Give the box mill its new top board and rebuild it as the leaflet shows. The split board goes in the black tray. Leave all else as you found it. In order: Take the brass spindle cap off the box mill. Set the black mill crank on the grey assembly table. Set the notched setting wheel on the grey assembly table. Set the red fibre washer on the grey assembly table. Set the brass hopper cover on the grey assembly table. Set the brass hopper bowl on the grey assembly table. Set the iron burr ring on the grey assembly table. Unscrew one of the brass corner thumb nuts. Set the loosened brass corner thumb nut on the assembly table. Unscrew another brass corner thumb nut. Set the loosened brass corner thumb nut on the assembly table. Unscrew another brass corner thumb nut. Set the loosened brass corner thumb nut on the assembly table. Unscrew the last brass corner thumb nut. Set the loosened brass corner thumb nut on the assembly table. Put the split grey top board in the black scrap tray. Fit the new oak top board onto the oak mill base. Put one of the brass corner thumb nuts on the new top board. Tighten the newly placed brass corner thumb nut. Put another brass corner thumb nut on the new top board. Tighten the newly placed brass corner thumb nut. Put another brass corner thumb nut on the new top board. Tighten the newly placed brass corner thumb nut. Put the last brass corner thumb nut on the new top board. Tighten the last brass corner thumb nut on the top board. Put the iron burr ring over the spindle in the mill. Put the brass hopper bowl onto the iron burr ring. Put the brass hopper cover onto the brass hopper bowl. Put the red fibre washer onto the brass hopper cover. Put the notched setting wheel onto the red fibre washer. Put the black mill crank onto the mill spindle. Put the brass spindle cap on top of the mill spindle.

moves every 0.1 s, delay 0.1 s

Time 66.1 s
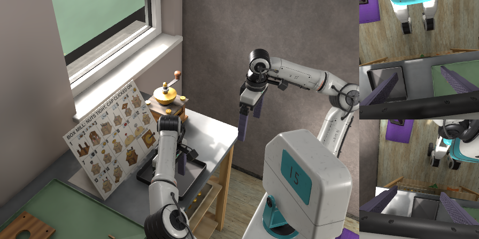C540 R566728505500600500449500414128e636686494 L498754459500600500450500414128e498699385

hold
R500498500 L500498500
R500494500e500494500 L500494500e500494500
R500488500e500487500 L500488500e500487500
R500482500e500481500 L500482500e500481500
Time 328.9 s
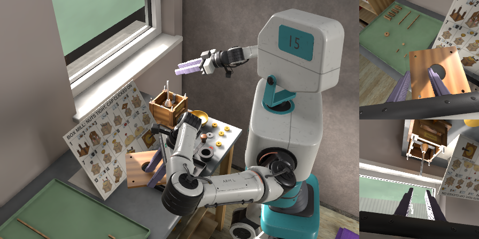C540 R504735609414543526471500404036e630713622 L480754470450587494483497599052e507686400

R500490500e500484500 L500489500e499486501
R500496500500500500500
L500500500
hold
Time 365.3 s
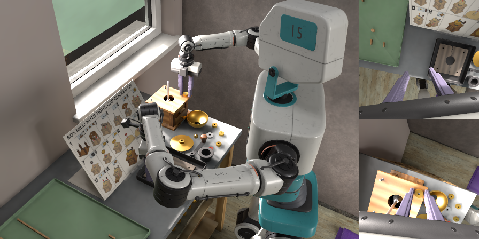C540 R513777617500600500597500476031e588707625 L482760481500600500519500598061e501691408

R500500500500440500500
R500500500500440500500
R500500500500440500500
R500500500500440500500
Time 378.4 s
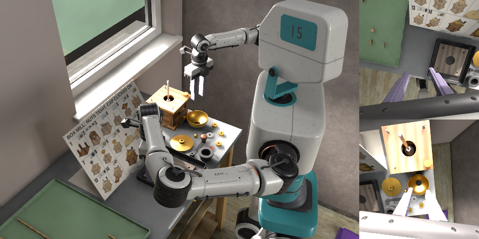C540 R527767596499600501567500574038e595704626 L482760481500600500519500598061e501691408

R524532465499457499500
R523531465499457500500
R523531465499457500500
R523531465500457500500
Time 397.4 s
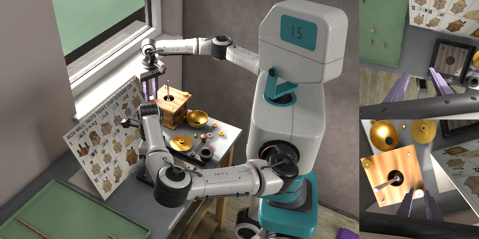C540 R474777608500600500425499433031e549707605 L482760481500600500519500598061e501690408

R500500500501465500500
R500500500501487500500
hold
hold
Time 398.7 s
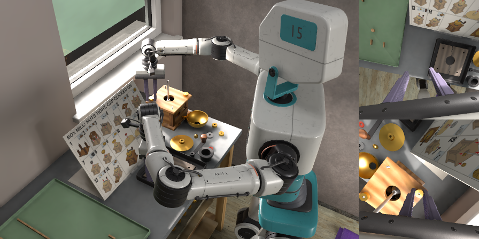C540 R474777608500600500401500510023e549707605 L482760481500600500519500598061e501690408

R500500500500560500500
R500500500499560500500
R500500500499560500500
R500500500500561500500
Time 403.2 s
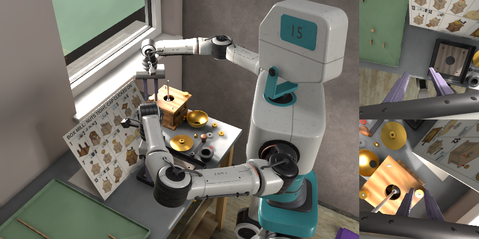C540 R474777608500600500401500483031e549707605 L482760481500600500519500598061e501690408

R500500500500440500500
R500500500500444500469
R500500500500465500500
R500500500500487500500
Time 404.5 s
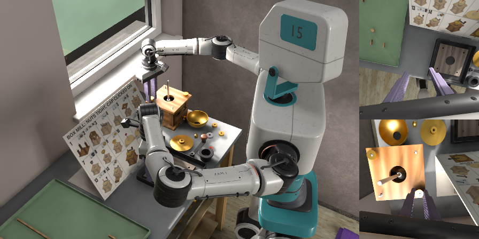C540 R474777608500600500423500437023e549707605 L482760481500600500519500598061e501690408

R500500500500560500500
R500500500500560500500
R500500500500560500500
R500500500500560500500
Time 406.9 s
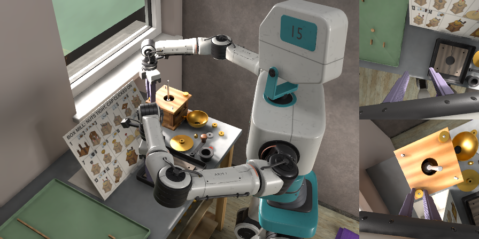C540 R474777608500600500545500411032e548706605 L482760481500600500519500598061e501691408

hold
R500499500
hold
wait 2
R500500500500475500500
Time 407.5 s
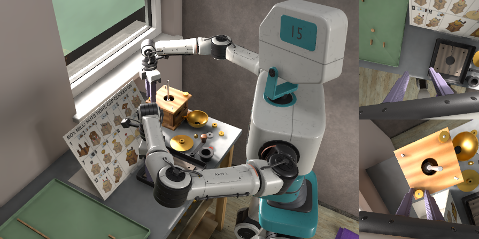C540 R474777608500600500546500411031e549706605 L482760481500600500519500598061e501691408

R500500500500450500500
R500500500500441500500
R500500500500440500500
R500500500500440500500
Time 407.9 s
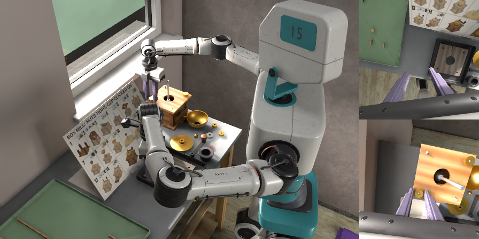C540 R474777608500600500592500461031e549707605 L482760481500600500519500598061e501691408

R500500500500440500500
R500499500500440500500
R500499500500440500500
R500500500500440500500
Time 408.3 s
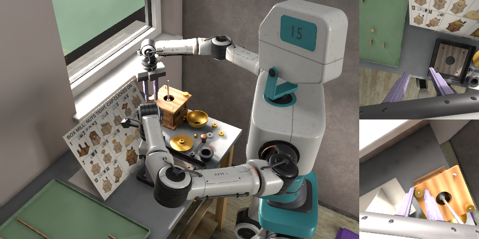C540 R474777608500600500588500548031e549707605 L482760481500600500519500598061e501691408

R500500500500440500500
R499500500500440500500
R499500500500440500500
R500500500500440500500
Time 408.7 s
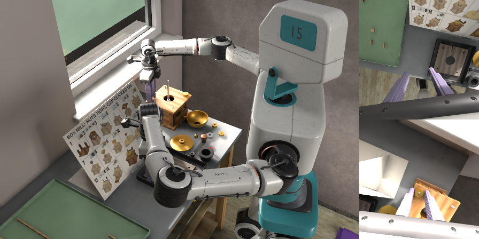C540 R474777608500600500517500599031e548707605 L482760481500600500519500598061e501691408

R500499500500440500500
R500499500500440500500
R500500500500440500500
R500500500500440500500
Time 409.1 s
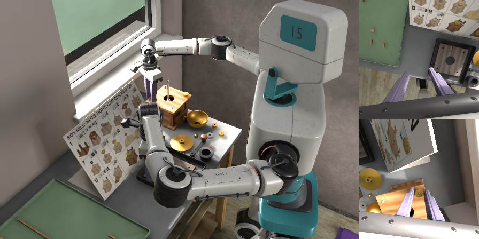C540 R474777608500600501433500575031e549707605 L482760481500600500519500598061e501691408

R500500500499440500500
R500500500500440500500
R500500500500440500500
R500500500500440500500
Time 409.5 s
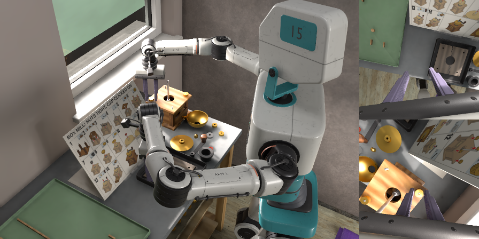C540 R474777608500600500400500494031e549708605 L482760481500600500519500598061e501691408

R500500500500445500469e500496500
R500500500500465500500
hold
hold
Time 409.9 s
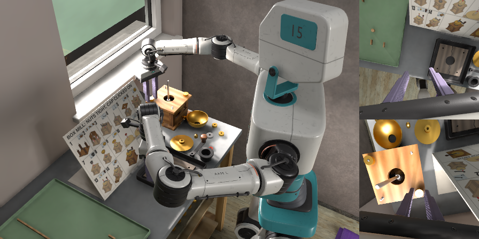C540 R474777608500600500424500435031e549707605 L482760481500600500519500598061e501690408

R500500500500500500500
hold
R500500500500504500500
R500500500500525500500
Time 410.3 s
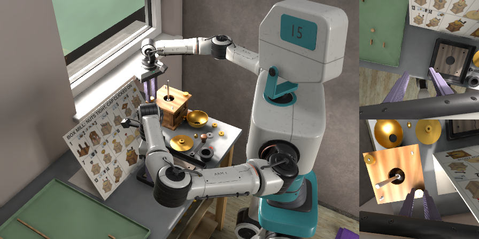C540 R474777608500600500423500436024e549707605 L482760481500600500519500598061e501690408

R500501500500547500500
R500501500500558500500
R500502500500560500500
R500502500500560500500
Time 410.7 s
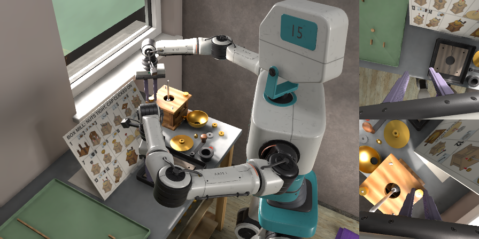C540 R474777608499600500400499499024e549707605 L482760481500600500519500598061e501690408

R500503500500560500500
R500503500500560500500
R500504500499560500500
R500504500499560500500
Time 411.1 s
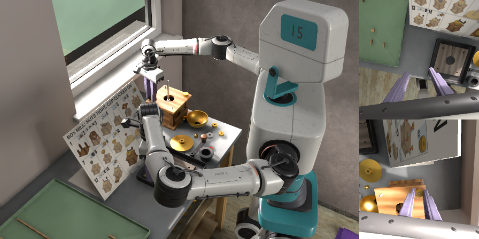C540 R474777608500600501437499578024e549707605 L482760481500600500519500598061e501690408

R500505500499560500500
R500505500500560499500
R500506500499560499500
R500506500499560500500
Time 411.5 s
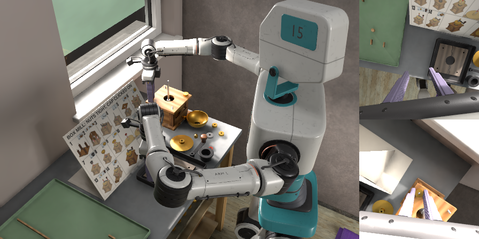C540 R474777608500600501522499598024e549707605 L482760481500600500519500598061e501690408

R500506500500560500500
R500506500500560500500
R500506500499560500500e501499501
R500506500499560500500
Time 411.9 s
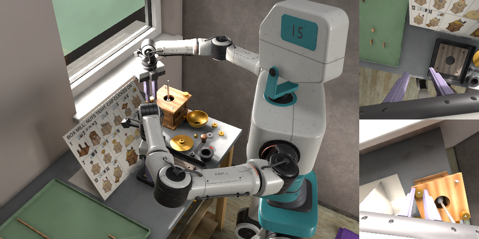C540 R474777608500600500590500544024e548708605 L482760481500600500519500598061e501690408

R500506500500560500500
R500507500500561499500
R500506500499561499500
R500507500499561500500
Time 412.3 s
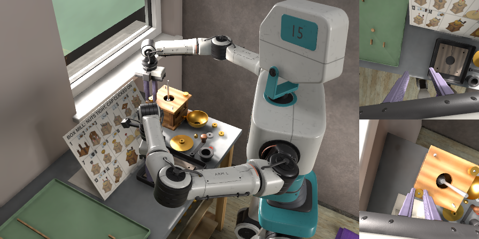C540 R474777608500600500591500458023e548707605 L482760481500600500519500598061e501690408

R500507500500557500500
R501506501500537499500
hold
hold
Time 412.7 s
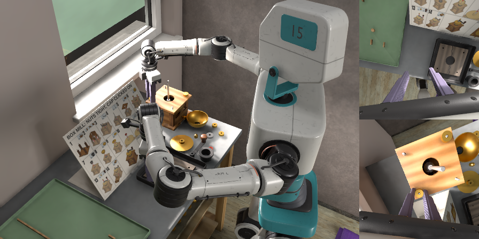C540 R473778608500600500547500412023e548707605 L482760481500600500519500598061e501690408

hold
R501503500
R501501500500501500515
hold
hold
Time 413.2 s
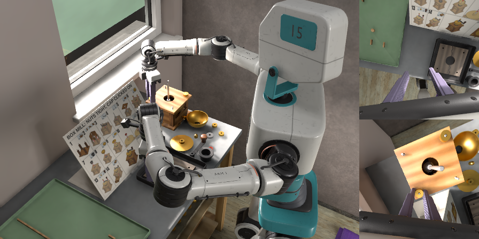C540 R473778608500600500547500412023e549707605 L482760481500600500519500598061e501690408

hold
R500500500500501500500
hold
hold
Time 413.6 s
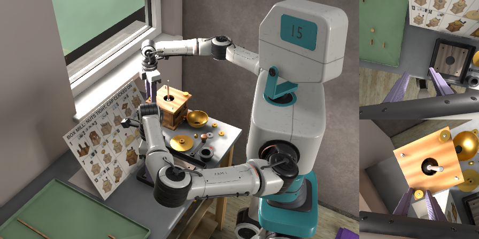C540 R474778608500600500546500411038e549707605 L482760481500600500519500598061e501690408

R500500500
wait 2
R500483500500487500500
R501465500500473500500
R504455498500462500500
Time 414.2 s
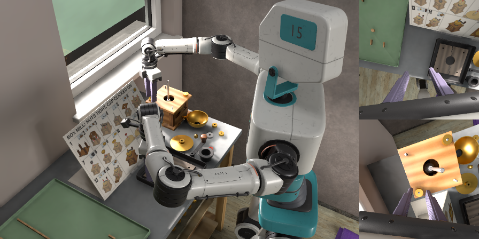C540 R474773608500600500557500418038e549706605 L482760481500600500519500598061e501690408

R510456496500454500500
R519466494500449500500
R529480491500447500500
R538498488500449500500
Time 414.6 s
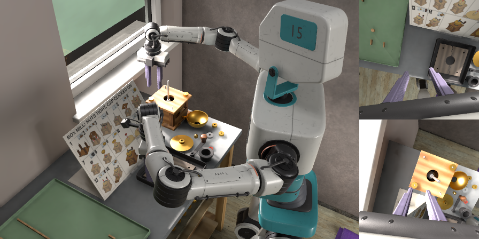C540 R480757606500600500597500474038e553699608 L482760481500600500519500598061e501690408

R543511485500452499500
R545521484500455499500e536506521
R545525484500458499500
R546527484499460499500
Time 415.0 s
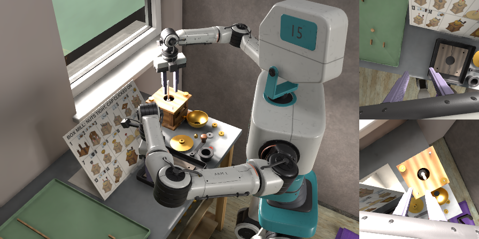C540 R498762599500600501590500543038e568700619 L482760481500600500519500598061e501690408

R545527484499460499500
R545527484500460499500
R545527484500460499500
R545526484499460499500
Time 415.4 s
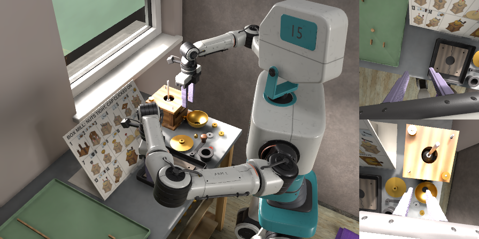C540 R515772593500600501556499583038e583705624 L482760481500600500519500598061e501690408

R545525484499460499500
R545526484499460500500
R544526485500460500500
R543527485500459499500
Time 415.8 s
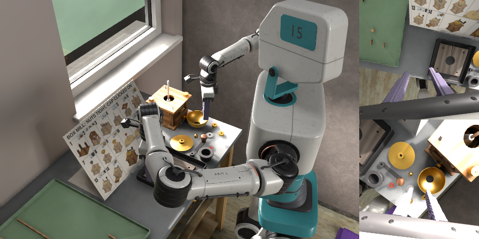C540 R537784585499600500491500600038e598708627 L482760481500600500519500598061e501690408

R540528486500460499500
R531525489499466499500
R520520493499475500500
R510512496500486500500
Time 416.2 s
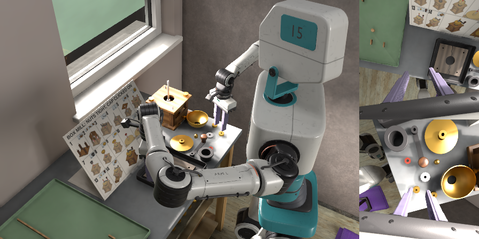C540 R552795580500600500440500580038e608710626 L482760481500600500519500598061e501690408

hold
hold
hold
hold
R499507501
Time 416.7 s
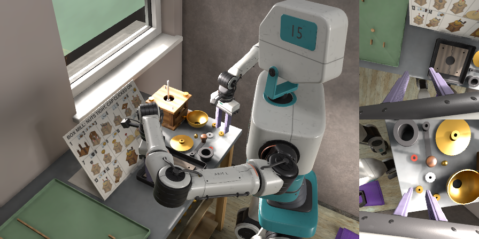C540 R554797579500600500434500575038e609710626 L482760481500600500519500598061e501690408

R499514501
R500514500
R500511499
R500509500
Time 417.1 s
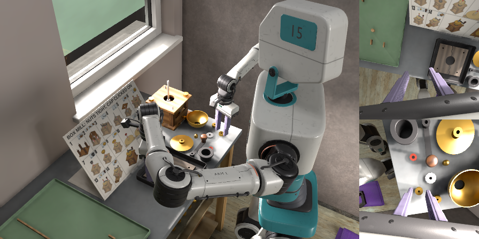C540 R554802579500600500434500576038e608711626 L482760481500600500519500598061e501690408

R500509500
hold
hold
R500500500
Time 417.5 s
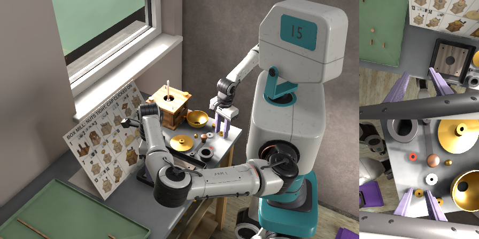C540 R554805579500600500434500575038e606712626 L482760481500600500519500598061e501690408

R500500500500500500462
hold
hold
hold
hold
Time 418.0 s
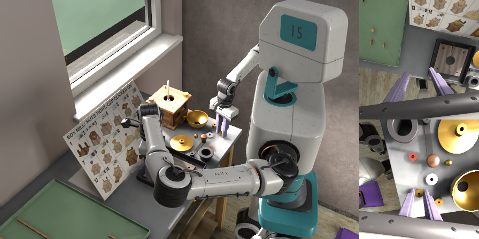C540 R554805579500600500434500576025e606712626 L482760481500600500519500598061e501690408

hold
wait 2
R494486502500484500500
R487472504500467500500e497491501
R476466506500455499500
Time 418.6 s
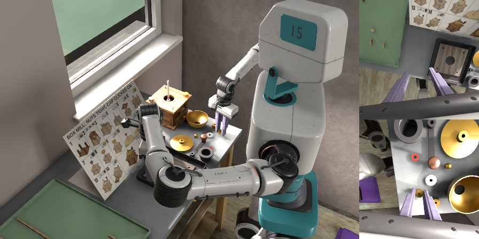C540 R552801580499600500423500564023e607712626 L482760481500600500519500598061e501690408

R467466508500450499500
R460469509500448500500
R457472510500448500500
R455473511501448500500
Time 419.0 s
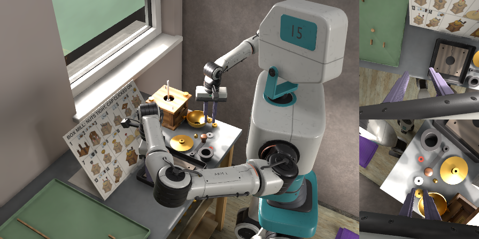C540 R537787583500600500400500495023e599708627 L482760481500600500519500598061e501690408

R454474511501449500500
R454474511500449501500e467490494 Le500500500
R455474511500449501500e468489492
R455474511500450501500e467491490
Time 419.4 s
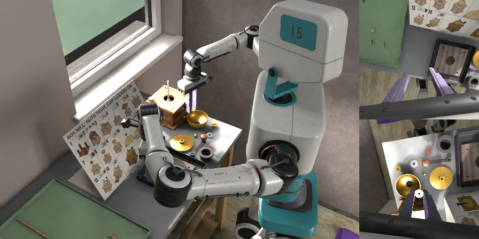C540 R517775588500600500431500427023e585705625 L482760481500600500519500598061e501690408

R457476510501452501500e467490488
R464480508501459501500
R474485507501470501500
R486492504500484500500
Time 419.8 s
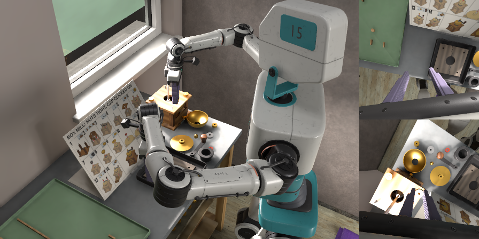C540 R500766592500600500489500401023e571701620 L482760481500600500519500598061e501690408

hold
R500500500
R501500500501500501500
hold
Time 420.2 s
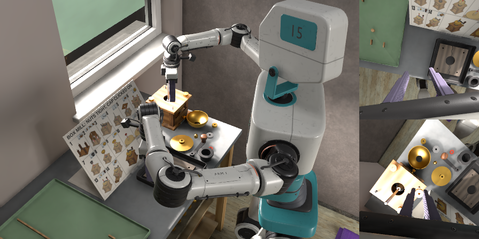C540 R498765593500600500498500400023e568701619 L482760481500600500519500598061e501690408

R500500500500500500500
hold
hold
R500508500
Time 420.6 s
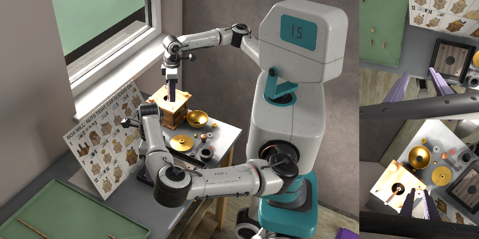C540 R498765593500600500498500400023e569701619 L482760481500600500519500598061e501690408

R500516499
R500518500
R500514500
R500510500
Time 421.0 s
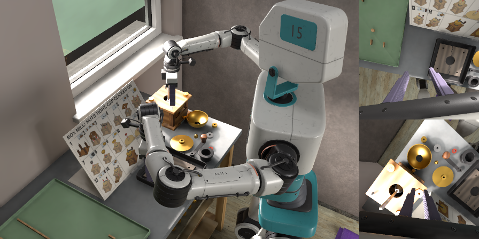C540 R498771593500600500498500400023e568703619 L482760481500600500519500598061e501690408

R500508500
R500507500
R500507500
R500508500
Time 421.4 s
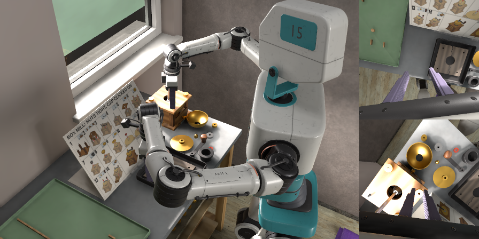C540 R498774593500600500498500400023e569704619 L482760481500600500519500598061e501690408

R500508500
hold
hold
R500502500500525500500
